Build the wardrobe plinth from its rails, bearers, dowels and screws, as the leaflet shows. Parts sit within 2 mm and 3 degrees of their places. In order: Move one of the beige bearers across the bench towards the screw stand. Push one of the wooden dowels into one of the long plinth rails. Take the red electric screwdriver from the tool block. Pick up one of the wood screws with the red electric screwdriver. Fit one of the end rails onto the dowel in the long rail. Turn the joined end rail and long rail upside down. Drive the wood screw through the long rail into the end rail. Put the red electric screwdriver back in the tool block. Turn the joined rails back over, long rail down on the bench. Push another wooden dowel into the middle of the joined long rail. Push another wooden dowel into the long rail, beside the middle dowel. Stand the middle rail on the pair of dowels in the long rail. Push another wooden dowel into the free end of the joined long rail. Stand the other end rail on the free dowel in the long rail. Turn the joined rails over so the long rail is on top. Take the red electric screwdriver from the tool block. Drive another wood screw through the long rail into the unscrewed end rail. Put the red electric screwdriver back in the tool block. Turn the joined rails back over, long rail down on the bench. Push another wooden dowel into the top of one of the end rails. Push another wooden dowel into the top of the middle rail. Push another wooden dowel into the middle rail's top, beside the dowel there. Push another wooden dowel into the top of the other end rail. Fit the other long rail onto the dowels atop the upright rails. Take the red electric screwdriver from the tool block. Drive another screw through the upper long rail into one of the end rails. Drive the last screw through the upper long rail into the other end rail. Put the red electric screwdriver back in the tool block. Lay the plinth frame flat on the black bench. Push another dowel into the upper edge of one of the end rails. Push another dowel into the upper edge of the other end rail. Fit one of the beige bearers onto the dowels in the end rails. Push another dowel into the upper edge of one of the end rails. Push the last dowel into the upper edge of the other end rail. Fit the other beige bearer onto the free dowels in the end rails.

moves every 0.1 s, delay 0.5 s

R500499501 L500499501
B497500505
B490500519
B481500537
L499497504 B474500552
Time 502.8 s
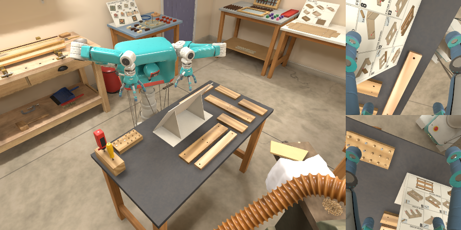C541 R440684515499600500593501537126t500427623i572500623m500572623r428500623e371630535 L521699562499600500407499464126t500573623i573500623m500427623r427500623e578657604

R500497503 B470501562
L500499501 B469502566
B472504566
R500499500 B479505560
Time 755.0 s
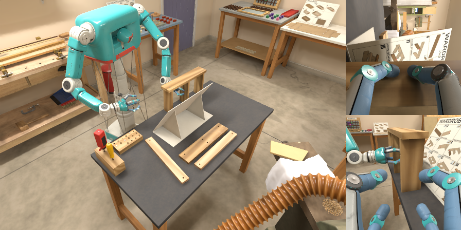C541 R438716536586511550529571436058t500464623i535500623m500535623r464500623e334692548 L522736593568500427551429548026t500518622i517500623m500478623r478500623e481675671

R479474447491503525500 L476472525t500507500m500496500r495500500e525478515
R478478446490503525500 L488453512t500501500e529460501
R478482445489504526500 L497470503m500501500e516471491
R478486445488505526500 L500512500e492507490
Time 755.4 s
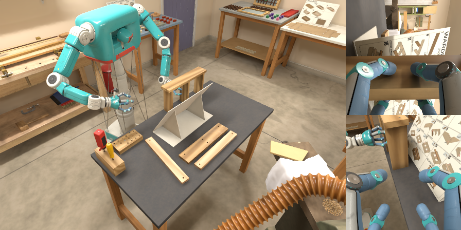C541 R429703515577545545503568427058t500464623i535500623m500535623r464500623e326671527 L516736599568500427552429547045t500528622i527500623m500470623r470500623e485674676

R478489445488505526500 L499535500e479529494
R478493445488505526500 L499532500e479527497
R479499446487505525500 L500519500
R480504450487505524500 L500507500
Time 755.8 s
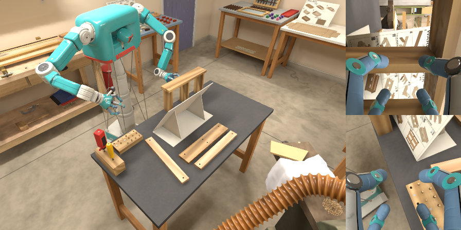C541 R420695495559573535479555419058t500464623i535500623m500535623r464500623e327653517 L509723606568500427552429547056t500535623i534500623m500465623r465500623e494665679

R484505459489504520500
R488504470492502515500
R492503482495501509500
R497501493497500504500
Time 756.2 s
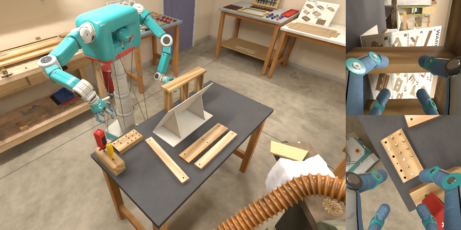C541 R410692470527595516455527415058t500464623i535500623m500535623r464500623e338640509 L509736606568500427551429547055t500534623i534500623m500465623r465500623e488671676

hold
hold
hold
hold
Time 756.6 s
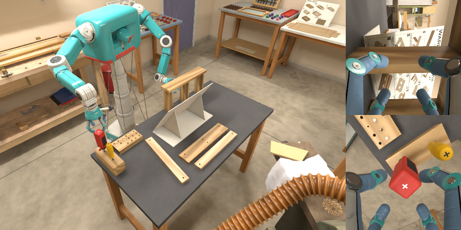C541 R403694453502600502446502416058t500464623i535500623m500535623r464500623e352638506 L509737606568500427552429547055t500534623i534500623m500465623r465500623e487673676

L500499500
L500500500
hold
hold
hold
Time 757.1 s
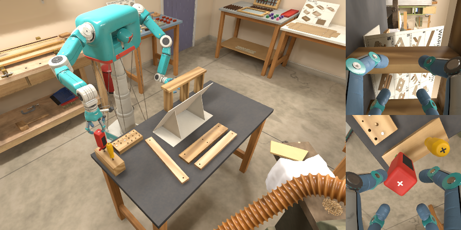C541 R402694452500600500446500416058t500464623i535500623m500535623r464500623e354638506 L509737606568500427551429547055t500534623i534500623m500465623r465500623e487673676

R499498502500498500500
R499497503500495500500
R498496503500494500500
R498496502500495500500
R498497501500497500500
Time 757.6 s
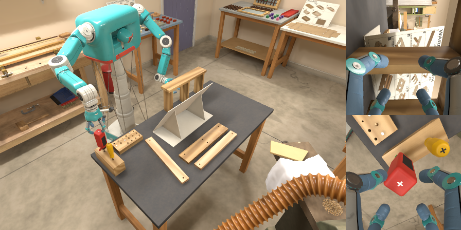C541 R402694452500600500446500416058t500464623i535500623m500535623r464500623e354638506 L510737606568500427551429547055t500534623i534500623m500465623r465500623e487673676

R499498501
hold
hold
R499510501
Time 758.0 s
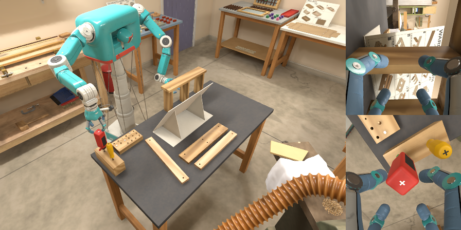C541 R402694453500600500452500412058t500464623i535500623m500535623r464500623e353637506 L510737606568500427551429547055t500534623i534500623m500465623r465500623e487673676

R499521501
R500531501
R500536500
R499539501500499500500
R499538501
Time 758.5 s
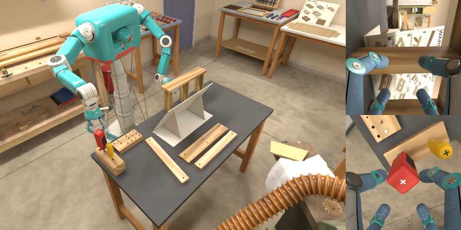C541 R402695453500600500454500411058t500464623i535500623m500535623r464500623e353638506 L510737606568500427551429547055t500534623i534500623m500465623r465500623e487673676

R499531501
R499522500
R499511500
R500503501
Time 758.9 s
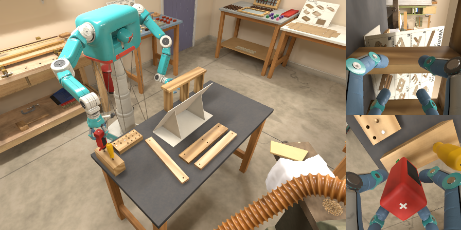C541 R402708453500600500454500411058t500464623i535500623m500535623r464500623e355643507 L510737606568500427551429547055t500534623i534500623m500465623r465500623e487673676

hold
hold
Rt500504500i496500500m500496500r504500500
Rt500505500m500495500r505500500
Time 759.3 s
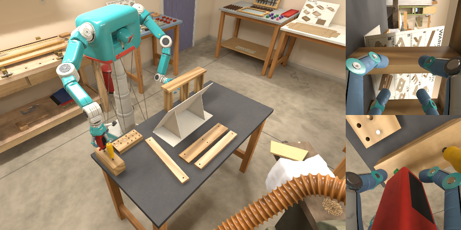C541 R402721453500600501454500411058t500464623i535500623m500535623r464500623e359650508 L510737606568500427552429547055t500534623i534500623m500465623r465500623e487673676

Rt500505500i495500500m500495500r505500500
Rt500505500i496500500m500495500r505500500
Rt500505500i496500500m500495500r505500500
Rt500505500i496500500m500495500r505500500
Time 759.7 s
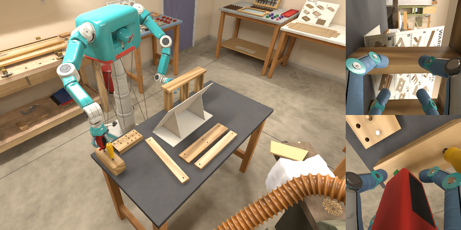C541 R402721453500600500454500411056t500465623i534500623m500535623r465500623e359650508 L510737606568500427551429547055t500534623i534500623m500465623r465500623e487673676

Rt500505500i496500500m500495500r505500500
Rt500505500i496500500m500500499r505500500
Rt500502500i499500500m500497499r502500500
Rt500515493i479500491m500477490r521500490
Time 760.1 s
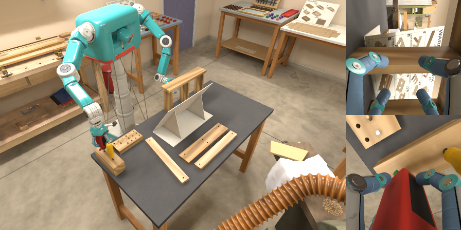C541 R402721453500600500454500411043t500472623i529500623m500528623r471500623e359650508 L510737606568500427551429547055t500534623i534500623m500465623r465500623e487673676

Rt500527483i463500476m500460475r537500475
Rt500534475i455500463m500453461r545500462
R499499500i456500464m500454462r544500463
Rr543500464
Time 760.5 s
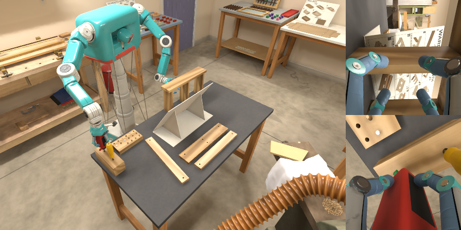C541 R402721453500600500454500411039t500475624i527500623m500528623r474500624e359650508 L510737606568500427551429547055t500534623i534500623m500465623r465500623e487673676

Rt500533477
Ri457500465
hold
hold
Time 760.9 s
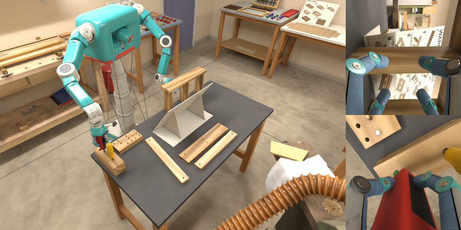C541 R402721453500600500454500411035t500477622i525500622m500525623r476500622e359650508 L510737606568500427551429547055t500534623i534500623m500465623r465500623e487673676

R499488500
R499476500
R499467500
R500463501
R501458502
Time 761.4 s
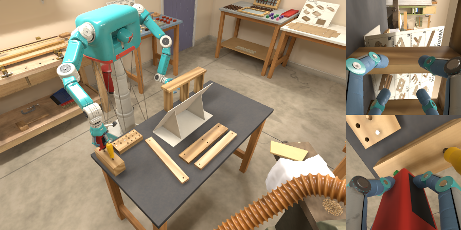C541 R402721453500600500454500411035t500477622i525500622m500525623r476500622e359650508 L510737606568500427551429547055t500534623i534500623m500465623r465500623e487673676

R504457507e491486497
R516471525e491493499
R527490544
R532501553501500500500
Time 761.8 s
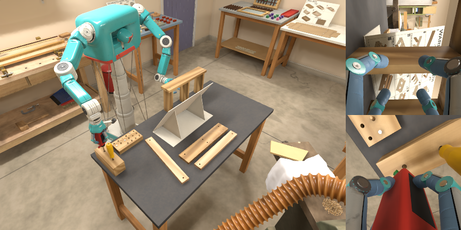C541 R402714453500600500454500411035t500477622i525500622m500525623r476500622e356646507 L510737606568500427551429547055t500534623i534500623m500465623r465500623e487673676

R533503554
R534503554
R533504553501500500500
R529509547
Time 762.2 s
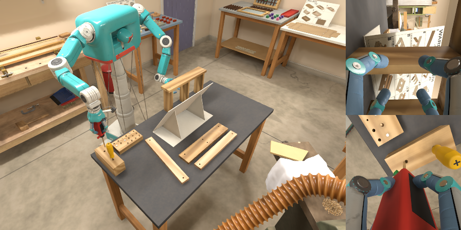C541 R407699460500600500454500411035t500477622i525500622m500525623r476500622e351641507 L510737606568500427551429547055t500534623i534500623m500465623r465500623e487673676

R524515540
R515519525500500500500
R506519511
R500512503
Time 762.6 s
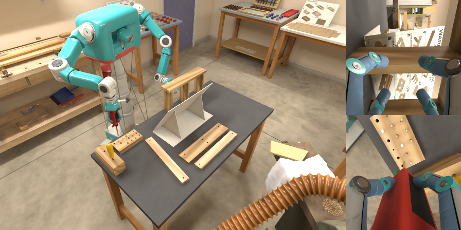C541 R422701483499600500454500411035t500477622i525500622m500525623r476500622e355645507 L510737606568500427551429547055t500534623i534500623m500465623r465500623e487673676

hold
hold
hold
R499501500500500501500
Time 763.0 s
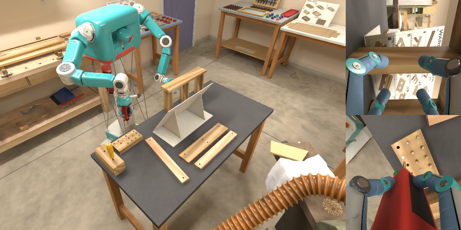C541 R430707497499600500454500411035t500477622i525500622m500525623r476500622e360650508 L510737606568500427552429547055t500534623i534500623m500465623r465500623e487673676

R499505500
R500506500
R500505500
R499503501
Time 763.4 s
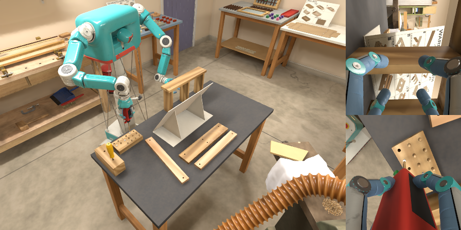C541 R431711497499600501454500411035t500477622i525500622m500525623r476500622e360651509 L510737606568500427551429547055t500534623i534500623m500465623r465500623e487673676

hold
hold
R499500501
R498495501
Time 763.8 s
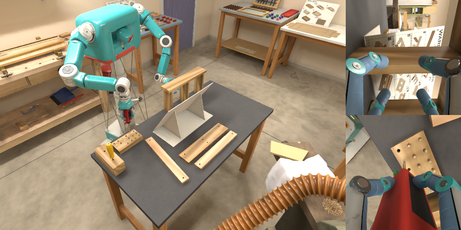C541 R431713497498600501454500411035t500477622i525500622m500525623r476500622e361652509 L510737606568500427551429547055t500534623i534500623m500465623r465500623e487673676

R498487500
R500478500500500500500i457501465r543501464
R500473501i457501465r543501464
R500475501i457501465r543501464
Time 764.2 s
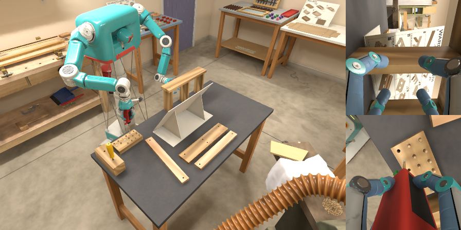C541 R431714497498600501454500411035t500477622i525500622m500525623r476500622e361653509 L510737606568500427551429547055t500534623i534500623m500465623r465500623e487673676

R500480500i457501465r543501464
R499488500i457501465r543501464
Ri457501464r543501464
Ri457501464r543501464
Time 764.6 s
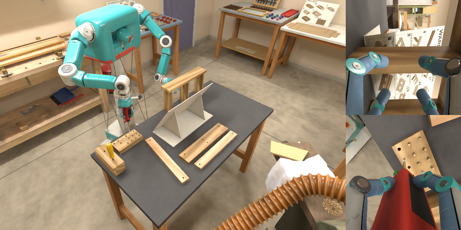C541 R431707497498600501454500411035t500477622i525500622m500525623r476500622e361649508 L510737606568500427552429547055t500534623i534500623m500465623r465500623e487673676

Ri457501465r543501464
R500496500i457501465r543501464
R500485501i457502464r543501464
R500471501i457502464r543502464e500492498
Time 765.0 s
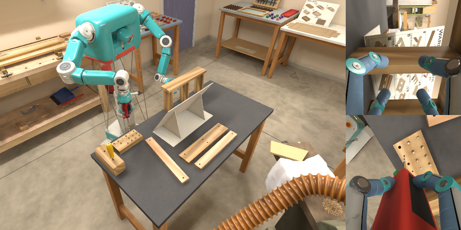C541 R431702497498600501454500411035t500477622i525500622m500525623r476500622e360647507 L510737606568500427551429547055t500534623i534500623m500465623r465500623e487673676

R500455501i457502464r543502464
R500444500i457502464r543502464
R500438500i457502464r543502464
R500436501501500500500i457502464r543502464e503461495
R500434501i457502464r543502464e504451495
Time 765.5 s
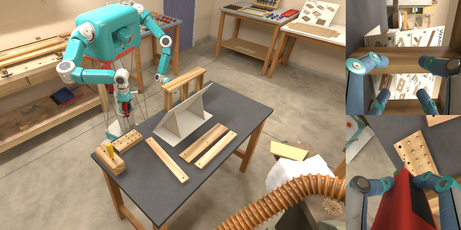C541 R431696497498600501454500411035t500477622i525500622m500525623r476500622e360645507 L510737606568500427551429547055t500534623i534500623m500465623r465500623e487673676

R500434501i457502464r543502464e503450499
R500435501i457502464r543502464e506453502
R500434500i457502464r543502464e506452505
R500435501i457502464r543502464e506453508
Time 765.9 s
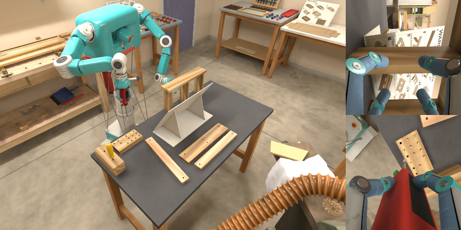C541 R431672497498600501454500411035t500477622i525500622m500525623r476500622e362633505 L510737606568500427551429547055t500534623i534500623m500465623r465500623e486673676

R501435502i457502464r543502464e509457510
R505437506499500500500i457502464r543502464e514460512
R511445513i457502464r543502464e519465513
R525467526i457502464r543502464e523470514
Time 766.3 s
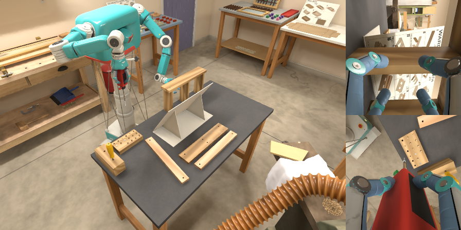C541 R431644497497600501454500411035t500477622i525500622m500525623r476500622e364611505 L510737606568500427551429547055t500534623i534500623m500465623r465500623e487673676

R535494535i457502464r543502464e524477514
R526525527i457502464r543502464e513494505
R511548512i457502464r543502464e499512495
R501557502500500499500i457502464r543502464e493519491
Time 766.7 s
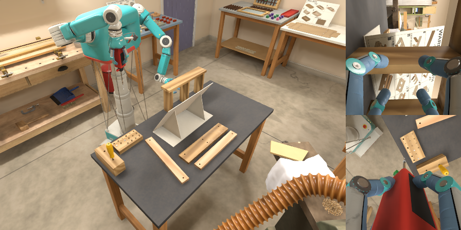C541 R434619500497600501454500411035t500477622i525500622m500525623r476500622e370594510 L510737606568500427551429547055t500534623i534500623m500465623r465500623e487673676

R499553501i457502464r543502464
R499540502i457502464r543502464 L500498501
R500528502i457502464r543502464
R499514501i457502464r543502464
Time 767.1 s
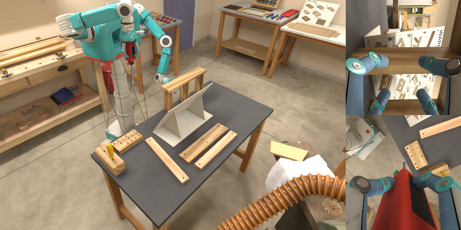C541 R445628511497600501454499411035t500477622i525500622m500525623r476500622e376591512 L510737606568500427552429547055t500534623i534500623m500465623r465500623e487673676

Ri457502464r543502464
Ri457502464r543502464
Ri457502464r543502464
Ri457502464r543502464
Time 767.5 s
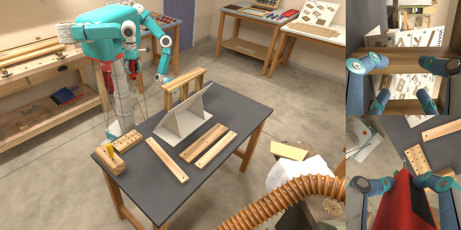C541 R445646511498600501454500411035t500477622i525500622m500525623r476500622e374596510 L510737606568500427551429547055t500534623i534500623m500465623r465500623e487673676

Rt500532477i457502464r543502464
Ri457502464r543502464 B500500502
Ri457502464r543502464 B501500508
Ri457502464r543502464 B502500518
